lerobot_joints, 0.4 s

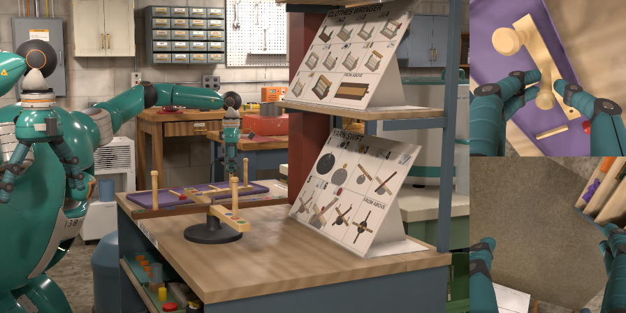R joints 134 129 -74 123 118 -113 -32, 288 -441 238, 0 0 -100, 49 87 -1, 126, tips 0 -75 146, 12 74 147, -12 74 147. L joints 116 110 -96 85 -74 84 -80, 441 583 95, 0 0 -100, 21 -98 0, 15, tips 0 16 144, 12 -16 146, -12 -17 146. Torso joints 370. Base. Camera 836 -1426 470, -18 97 -16, 98 19 0
{"right_j1.pos": 133.7, "right_j2.pos": 129.0, "right_j3.pos": -74.1, "right_j4.pos": 123.2, "right_j5.pos": 118.3, "right_j6.pos": -113.5, "right_j7.pos": -31.7, "right_grip.pos": 100, "right_thumb_x.pos": 0.0, "right_thumb_y.pos": -74.9, "right_thumb_z.pos": 145.6, "right_index_x.pos": 11.5, "right_index_y.pos": 73.7, "right_index_z.pos": 146.7, "right_middle_x.pos": -11.5, "right_middle_y.pos": 73.7, "right_middle_z.pos": 146.7, "left_j1.pos": 116.4, "left_j2.pos": 110.3, "left_j3.pos": -96.1, "left_j4.pos": 84.9, "left_j5.pos": -74.2, "left_j6.pos": 84.3, "left_j7.pos": -80.0, "left_grip.pos": 12, "left_thumb_x.pos": 0.0, "left_thumb_y.pos": 15.9, "left_thumb_z.pos": 144.3, "left_index_x.pos": 11.5, "left_index_y.pos": -15.7, "left_index_z.pos": 145.5, "left_middle_x.pos": -11.5, "left_middle_y.pos": -16.8, "left_middle_z.pos": 145.7, "t1.pos": 370.0, "forward.pos": 0.0, "left.pos": 0.0, "turn_left.pos": 0.0}

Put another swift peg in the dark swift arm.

{"right_j1.pos": 133.7, "right_j2.pos": 129.0, "right_j3.pos": -74.2, "right_j4.pos": 123.2, "right_j5.pos": 118.3, "right_j6.pos": -113.5, "right_j7.pos": -31.7, "right_grip.pos": 100, "right_thumb_x.pos": 0.0, "right_thumb_y.pos": -74.9, "right_thumb_z.pos": 145.6, "right_index_x.pos": 11.5, "right_index_y.pos": 73.6, "right_index_z.pos": 146.8, "right_middle_x.pos": -11.5, "right_middle_y.pos": 73.6, "right_middle_z.pos": 146.8, "left_j1.pos": 116.1, "left_j2.pos": 110.3, "left_j3.pos": -96.2, "left_j4.pos": 85.1, "left_j5.pos": -74.2, "left_j6.pos": 83.6, "left_j7.pos": -80.0, "left_grip.pos": 14, "left_thumb_x.pos": 0.0, "left_thumb_y.pos": 17.1, "left_thumb_z.pos": 145.3, "left_index_x.pos": 11.5, "left_index_y.pos": -16.1, "left_index_z.pos": 146.4, "left_middle_x.pos": -11.5, "left_middle_y.pos": -16.4, "left_middle_z.pos": 146.3, "t1.pos": 370.0, "forward.pos": -0.1, "left.pos": 0.2, "turn_left.pos": 0.0}
